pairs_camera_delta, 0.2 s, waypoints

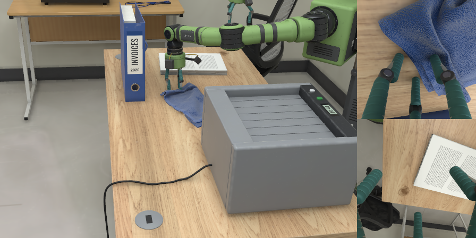R 252 -426 2069, -4 88 48, -58 37 -72, 102. L -9 -130 1948, 4 92 40, 57 31 -76, 47. Camera 839, 4 -88 -48

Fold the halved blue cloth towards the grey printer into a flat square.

R: position x=+0 y=+0 z=+0 | L: position x=+8 y=+6 z=-9 rotation rx=+0.0 ry=-0.1 rz=+0.2 grip=-21
